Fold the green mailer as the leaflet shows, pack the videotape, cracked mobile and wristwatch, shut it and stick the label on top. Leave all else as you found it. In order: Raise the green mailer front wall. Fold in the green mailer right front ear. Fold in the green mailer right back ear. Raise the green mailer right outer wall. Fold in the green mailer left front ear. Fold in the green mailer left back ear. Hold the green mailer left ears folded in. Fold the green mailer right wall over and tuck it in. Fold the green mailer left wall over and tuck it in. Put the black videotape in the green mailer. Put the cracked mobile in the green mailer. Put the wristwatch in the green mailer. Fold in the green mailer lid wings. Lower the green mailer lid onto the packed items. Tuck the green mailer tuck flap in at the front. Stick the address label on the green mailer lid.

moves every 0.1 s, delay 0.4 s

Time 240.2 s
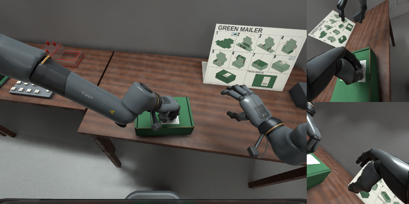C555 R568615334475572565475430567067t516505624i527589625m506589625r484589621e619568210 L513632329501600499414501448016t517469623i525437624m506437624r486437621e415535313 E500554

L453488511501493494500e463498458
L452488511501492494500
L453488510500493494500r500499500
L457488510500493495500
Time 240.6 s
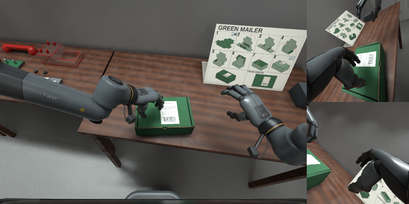C555 R569615334475571565475430567067t516505624i527589625m506589625r484589621e619568210 L495625334510600501421508440057t517490624i527416625m506416625r484417621e397533300 E500554

L462490509500494495500
L470492507500495496500
L481495505
hold
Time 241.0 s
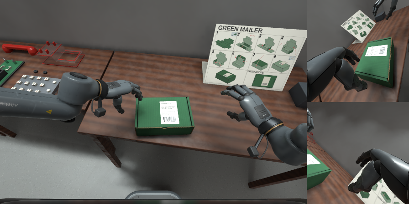C554 R569615334475571565475430567067t516505624i527589625m506589625r484589621e619568210 L475619339519598504429516432068t516495623i527411625m506411624r484411621e382532281 E500554

L499500501
hold
hold
hold
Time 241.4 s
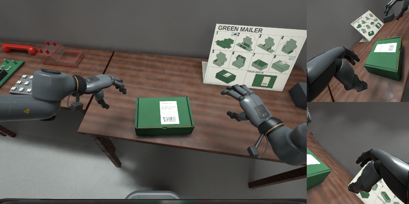C554 R569615334475571565475430567067t516505624i527589625m506589625r484589621e619568210 L462616342524597506435520427068t516495623i527411625m506411624r484411621e378531270 E500554

hold
R500499499
hold
R500500499
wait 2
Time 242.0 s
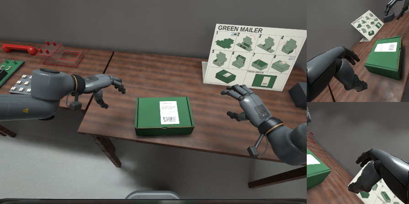C554 R569615334475571565475430567067t516505624i527589625m506589625r484589621e619568210 L462616342524597505435520427068t516495623i527411625m506411624r484411621e378530270 E500554

hold
hold
hold
hold
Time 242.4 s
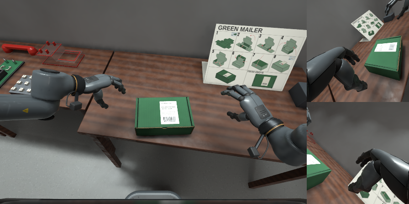C554 R569615334475571565475430567067t516505624i527589625m506589625r484589621e619567210 L462616342524597505435520427068t516495623i527411625m506411624r484411621e378530270 E500554

hold
hold
hold
hold
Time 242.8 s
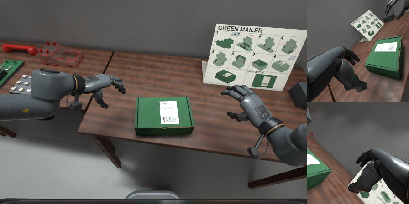C555 R569615334475571565475430567067t516505624i527589625m506589625r484589621e619568210 L462616342524597505435520427068t516495623i527411625m506411624r484411621e378530270 E500554

hold
hold
hold
hold
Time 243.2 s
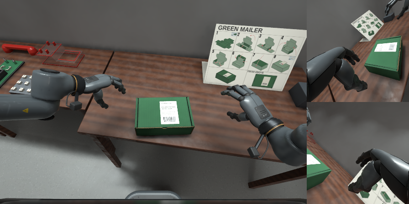C555 R569615334475571565475430567067t516505624i527589625m506589625r484589621e619568210 L462616342524597505435520427068t516495623i527411625m506411624r484411621e378530270 E500554

done
